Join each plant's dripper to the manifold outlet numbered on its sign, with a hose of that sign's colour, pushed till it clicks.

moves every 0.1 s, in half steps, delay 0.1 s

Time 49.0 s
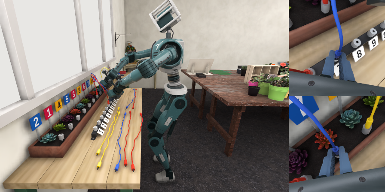C519 R409596561439571535550500587011e469530606 L437605526451572550571500570011e504530446

hold
R500498500500500500510 L498496499502500501510
hold
hold
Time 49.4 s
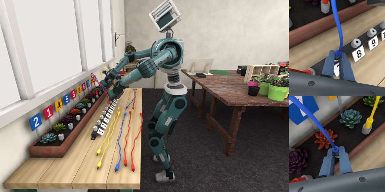C519 R409596561439571535550500587011e469530607 L437605526451572550571500570011e504530446

hold
R501500498 L500500500
R507494495501498498500 L507494495
R516488493503496497500 L513488488497502500500e507480492
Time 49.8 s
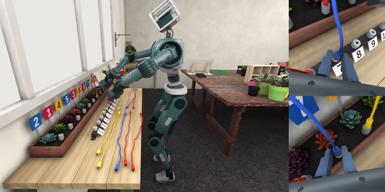C519 R410596560439571535550500587021e469530607 L437604526450571550571500570021e504530446

R533482492504492493500e493478508 L523482480491502498500e512468486
R548478493508486488500 L529478475488504495500e517468486
R566482503510480485500 L534484476487506494500e520474486
R576492515511478481500 L535494477485508493500e515482492
